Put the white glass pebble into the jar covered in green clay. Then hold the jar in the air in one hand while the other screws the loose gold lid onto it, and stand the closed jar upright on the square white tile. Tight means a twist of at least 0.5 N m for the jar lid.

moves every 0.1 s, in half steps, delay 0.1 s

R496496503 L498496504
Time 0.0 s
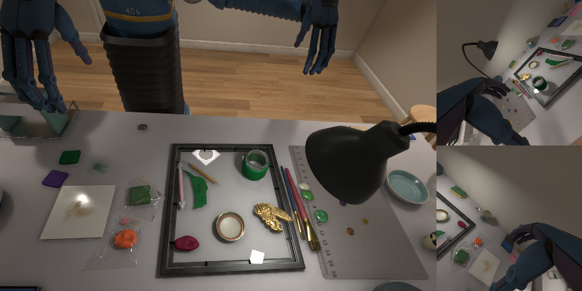C551 R442563332500600500501500400116t515473639i523611642m506611642r489611637e329542400 L567576393500600500499500600116t515527639i523389642m506389642r489389637e609584514

hold
R499496502 Lr500512501
Lr499550491
Li501500500r500571464
Lr502558437
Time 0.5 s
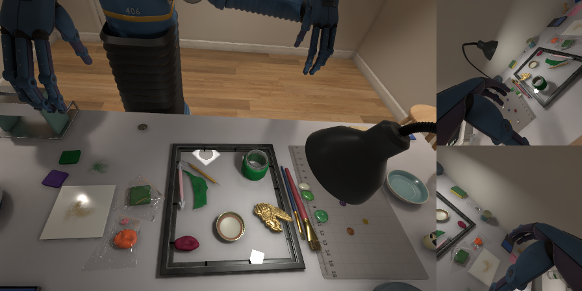C551 R442563332500600500501500400116t515473639i523611642m506611642r489611637e329542400 L567576393500600500499500600116t515527639i523389642m506389642r489428633e609584514

Lr502525448
hold
Lr501500493
hold
hold
Rr500488501
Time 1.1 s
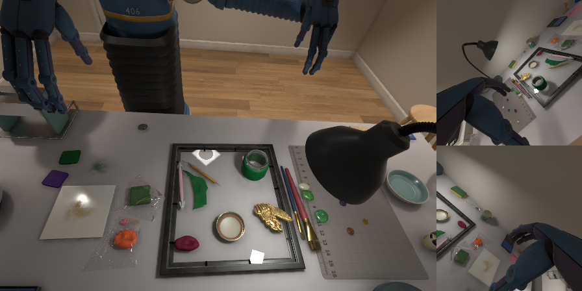C551 R442563332500600500501500400116t515473639i523611642m506611642r489611637e329542400 L567576393500600500499500600116t515527639i524389642m506389642r491469571e609584514

Rr499450491
Ri501500500r500429464
Rr502442437
Rr502475448
hold
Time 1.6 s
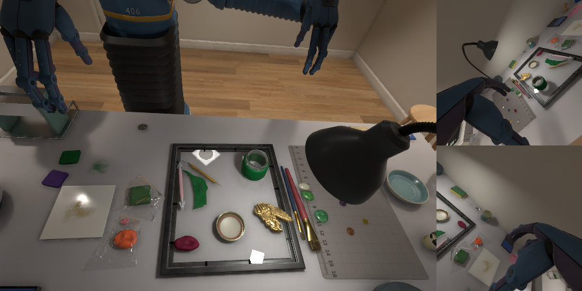C551 R442563332500600500501500400116t515473639i524611642m506611642r490536597e329542400 L567576393500600500499500600116t515527639i524389642m506389642r492469571e609584514

Rr501500493
hold
R502502501496498498500t500503501i500496500m500496500 L499500497497496501500t500496501i500504500m500504500
R510512498492494498500t500506502i500493500m500493500 L504510491494490504500t500493502i500507500m500507500
R525528494484488497500t500509502i500491500m500490500 L510526480488480505500t500491502i500510500m500510500
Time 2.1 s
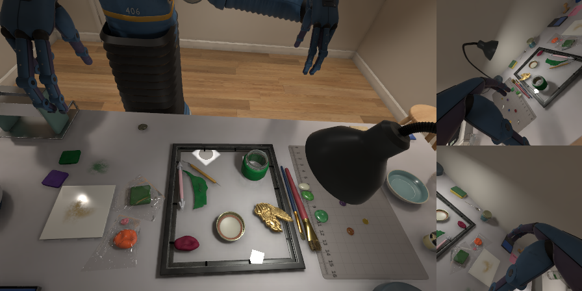C551 R442563332500600500501500400116t515473639i524610642m506611642r491531571e329543399 L567576393500600500499500600116t515527639i524389642m506389642r492469571e609585514

R542544487475484497500t500511502i500490500m500490500 L516540468482468509500t500490502i500510500m500510500
R555560482472480498500t500510503i500490500m500490500 L519554456480458513500t500491503i500510500m500510500
R563570480472476498500t500510502i500490500m500490500 L521562448480454515500t500490501i500510500m500510500
R570576476472474498500t500511500i500490500m500490500 L522566442481452515500t500489500i500510500m500510500
R572580475476472499500t500510498i500490500m500489500 L519568438486450515500t500490498i500510500m500511500
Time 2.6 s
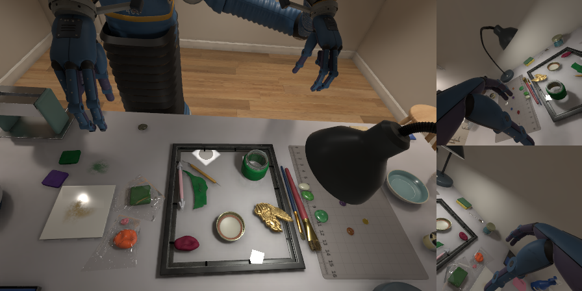C551 R453575327503598482515482403092t515487643i524594642m506595642r492531571e331551397 L571586384493599486472511595092t515513643i524406642m506405642r492469571e606602512

R578582473482472500500i500490500m500489500 L518568435490450515500i500510500m500511500
R580584472487474500500t500502497i500489500m500489500 L519568434494450513500t500494498i500510500m500511500e486528451
R583584471492476503500t500504499i500489500m500490500 L518570431498450513500t500494499i500511500m500510500e474548430
R583584471497476505500t500506501i500489500m500490500 L514568429503452512500t500494501i500511500m500510500e464562414
R584580470502476505500t500509501i500490500m500490500 L513564428506454510500t500493501i500505500m500505500e453564399
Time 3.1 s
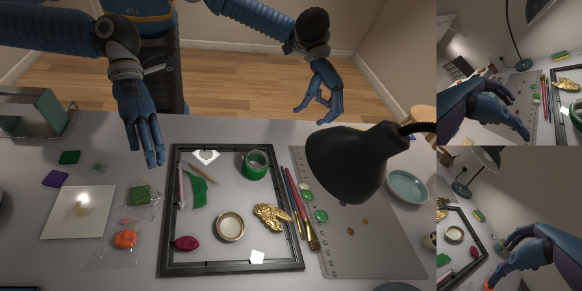C551 R474597319508594468537467413064t515498642i524577642m506577642r492531571e343564394 L577606366489596473432512572062t515500643i524422642m506423642r492469571e602611502

R584582470506478505500t500511501i500495500m500495500 L508564428511454505500t500491501i500504500m500504500
R586580470511478505500t500511501i500495500m500495500 L506562427513456502500t500490501
R586578470515478505500t500511501 L505562427515456501500t500494501i499505499m500505499r500500499
R583576471518480504500t500503500m500498499e630556516 L505558429516458499500t499500500i500501500m501500500
R578570471521482503500t500512501i499494498m500493498r500501497e640558528 L502554432518462495500t500499500i500499500
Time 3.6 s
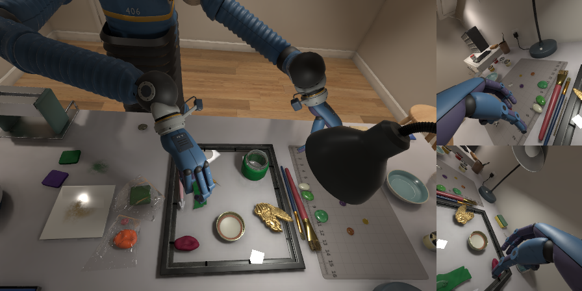C551 R499622310508597477559477422034t515514644i524564642m506564642r492531571e368574394 L581626345492597479406500535039t515487645i524433642m506433642r492469571e588625475

R563556480519484502500t500502500i499500500m501500500r500500499 L502542445516470494500t500493500i500502499m500502499
R545536486513490502500t500503500i500499500m500499500 L499524462512478495500t501483501i499507498m499507497r500499497
R522518495506494501500t500498499i501503501m500503501r500500502 L498510481506488496500t500500499i500499501m500499501r500500501
R506504501r500500501 Lt500506499
hold
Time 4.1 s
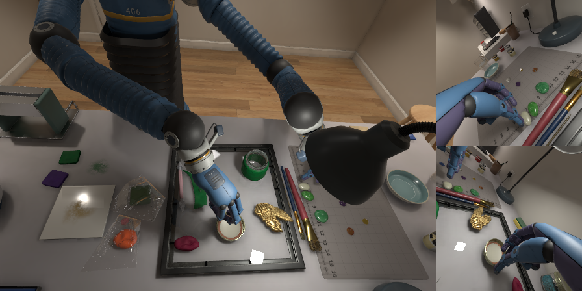C551 R515636305507599493568490428026t515520645i524562642m506562641r492531570e394583399 L582637332499599490401500511025t515477645i523437641m506436640r492468569e576627456

Lm500499500
hold
hold
hold
R497492505 L498492504
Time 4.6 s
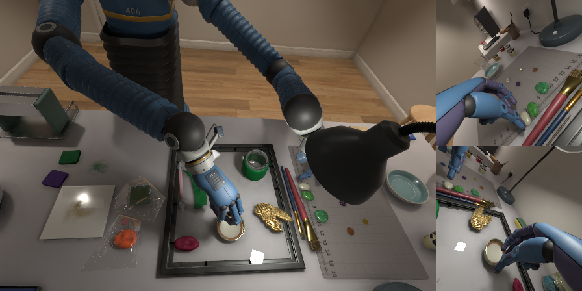C551 R515636305507599492569490428027t515521644i524563642m506563642r492532571e395583400 L582637332499599490401500511036t515484644i524433643m506432642r492469571e576627456

L500490504
R496492505
hold
R498494504
hold
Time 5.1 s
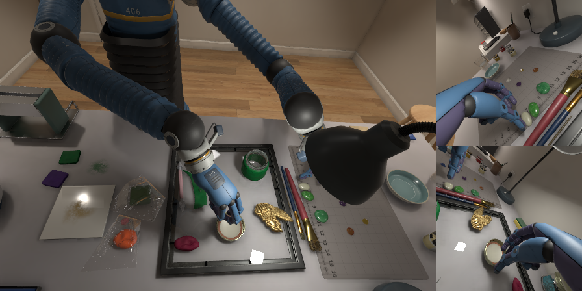C551 R514636305507599492568490428027t515521644i524563642m506563642r492532571e394583399 L582636333499599490401500511036t515484644i524433643m506432642r492469571e576627456

hold
R498498504 L497498501
R496502503 L497502501
R496504503 L499506502
R497504501 L500508500
R499504502 L498508499
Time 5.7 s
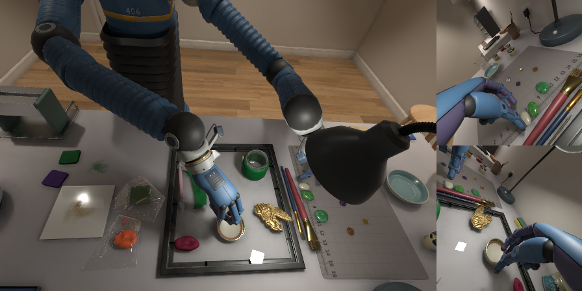C551 R514636305507599492569490428027t515521644i524563642m506563642r492531571e394583399 L582637332499599490401500511036t515484644i524433643m506432642r492469571e576627456

R499504502 L497508501
R499502502500502500500 L499506502
R498502504 L500506500
R496504503 L498508499
R496508500 L497508501
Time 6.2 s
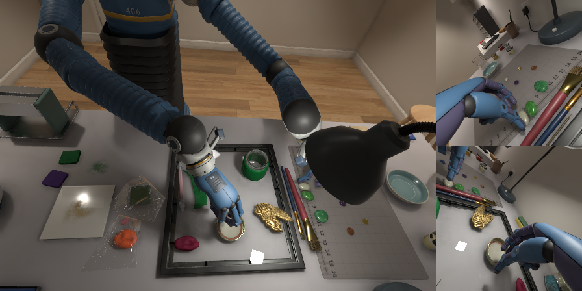C551 R515639305507599493568490427027t515521644i524563642m506563642r492532571e395584400 L582641332499599490401500511036t515484644i524433643m506432642r492469571e576628457

R497508501 L497506501
R498506504 L499506502
R498506504 L499506502
R498508504 L497506501
R498508504 L497506501
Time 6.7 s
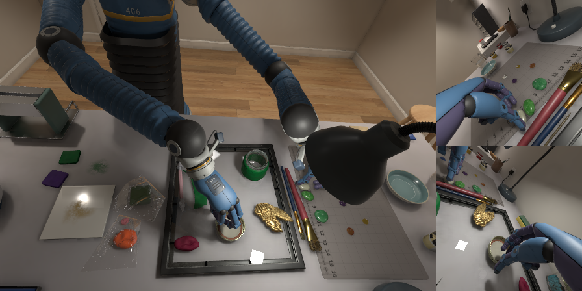C551 R515642305507599493568490427027t515521644i524563642m506563642r492531571e396586400 L582644332499599490401500511036t515484644i524433643m506432642r492469571e575630457

R496506503 L497506501
R496504503 L499504502e499500497
R498504504 L499504502
R498502504 L499502502
R498502504 L496502503
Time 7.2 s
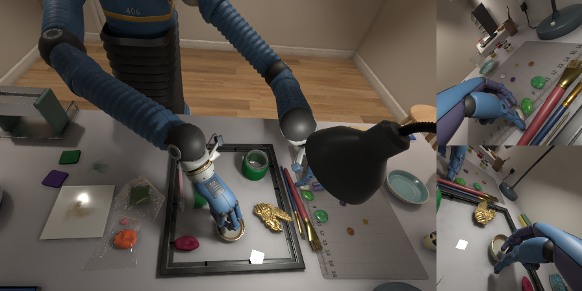C551 R515645305507599493568490427027t515521644i524563642m506563642r492532571e396587401 L582647332499599490401500511036t515484644i524433643m506432642r492469571e576630458

R496502503 L498502504
R496502503 L499502502
R496502503 L499502502
R498502504 L497502501
R498502504 L497502501
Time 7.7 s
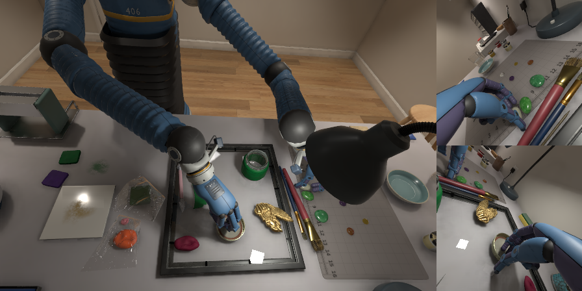C551 R515647305507599493568490427027t515521644i524563642m506563642r492531571e396588401 L582649332499599490401500511036t515484644i524433643m506432642r492469571e575631458

R498500504 L497504501
R498496504 L499496502
hold
Rt499498500 Lm500499501
hold
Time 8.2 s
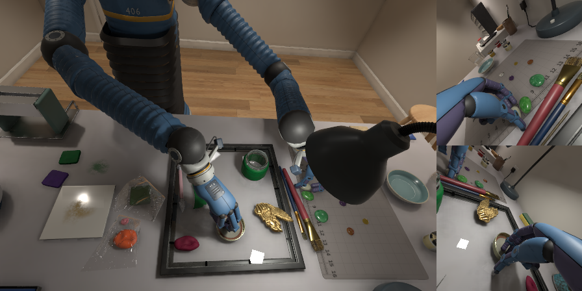C551 R515647305507599493568490427027t515521644i524563642m506563642r492532571e397589401 L582649332499599490401500511036t515484644i524433643m506433642r492469571e575631458

Rt500498500
Rt500498500 L497496501
R496496503t500499500i500499500 Lt499500500i500501500
Rt500504500i500496500m500497500 L496496503t500496500i500505500m500503501
Rt500505500i500495500m500495500 L496494503t500497500i500502499m500501500r500500499
Rt500505500i500494500 Lt500491501i500504499m500505499r500500498
Rt500505500i500494500m500495500 Lt500485500i499507498m500508497r500500496
R496494503t500505500i500494500m500495500 L497494505t501485500r500500496
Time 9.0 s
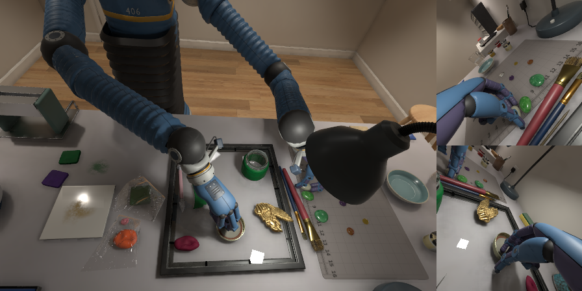C551 R515647305507599493568490427020t515523644i524558642m506559642r492532571e397589401 L582649332499599490401500511030t515480645i524436642m506434642r492469570e575631458

Rt500505500i500494500m500495500 L501494512t501486500i499506498m500509497r500500496
Rt500504500i500494500m500495500 L506494521t501489500i499505499m500507498r500499496
Rt500504499i499494499m500495500 L508494529t500493500i500503499m500506498r500499496
Rt500504499i499495499m500495500 L509494531t500495500i500501500m499505499r500499497
Rt500499500i500499500m500495500 L509494531t500498500i500500501m500503499r500499498
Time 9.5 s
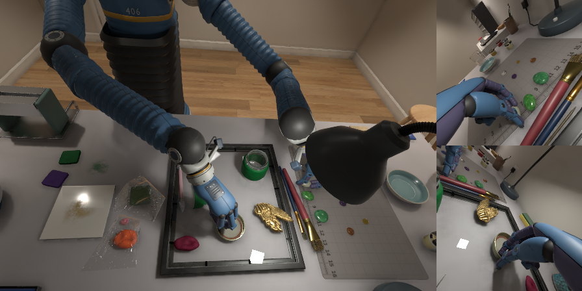C551 R515647305507599493568490427005t515529644i524548642m506551642r492531571e397588401 L583649335499599490401500511026t515478644i524439642m507435642r492468563e577631462

Rt500504500i499497499m500498499 L505494522t500499500i499500500m500501500r500499500
Rt501512500i498494497m500496497r500501497 L499494511t500499500i500501500m501500500r500501502
Rt501520499i498492496m500495496r500500496 L496492503t501500500i500500499
Ri498492496m499494496r500500496 Lt500501500i500499499m500500499
Ri497491496m499493496r500501496 L499494502502512501500m500499499
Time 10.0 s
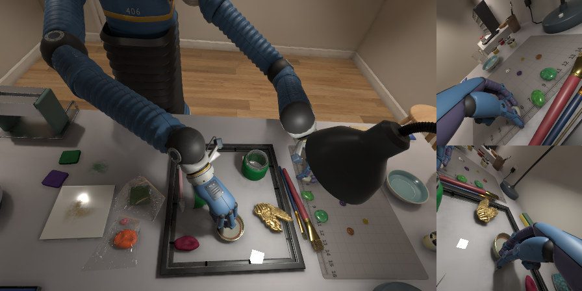C551 R515647305507599493568490427001t515532645i524547642m507549642r491532568e396588401 L584648339499599490401500511028t515479644i524438642m507434643r492468563e580631465

Rt502516498r500501496 L499496502503532499500t500502500i500498500m500498500
Rr500501497 L499494502504552497500t500506500i500495501m500495500
Rr500501497 L499494502505568498500t500507500i500494501r500500504e534476541
Rr500501497 L500494500505578498500m500498500r500500505
L500494500505584498500t499500500i501500500r500500506
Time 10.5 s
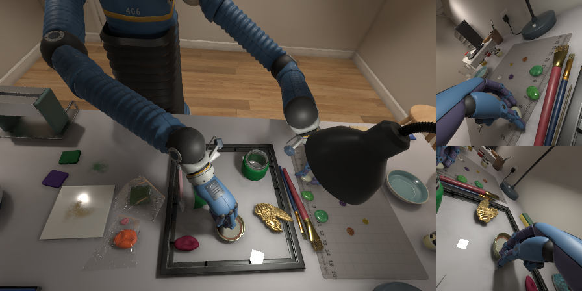C551 R515647305507599492568490427001t514533644i523548642m506549642r491533562e396588401 L584648340497600494410500544039t515485644i524433642m507429642r492468564e585628472

Rr499501497 L498496499505586498500t500496500i500503500m499504500
L498498499505584498500m499505500
L498498499505574498500t501500500i500501500m500501500
L497496501504562500500t500495500i500503499m500502499r500500499
L497496501502542501500t500498500i500502500m500502500r500501500
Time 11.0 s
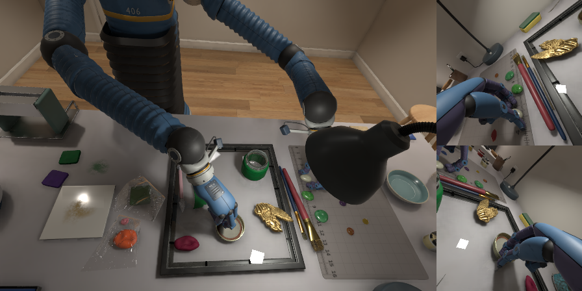C551 R515647305507599492568490427001t514533644i523548642m506549642r490535558e396588401 L584649339499600503464497593035t515483644i524434642m506433642r492468570e592621480

Lt500495500i500504500m500504500
Lt500495500i500504501m500504501r500500501
Li500505500m500505500
Lt500495500i500505500m500505500
Lt499500500i500505500m500500499
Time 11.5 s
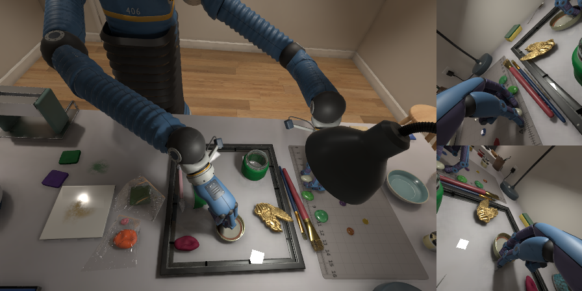C551 R515647305507599492568490427001t514533644i523548642m506549642r490535558e396588401 L584649339499600504481496598024t515478644i524440642m506437642r492469571e592620481

Li500505500
Li500505500
Li500503500
Lt501492500i499502498m500503499r500500499
Lt502485500i498505497m500506498r500500496
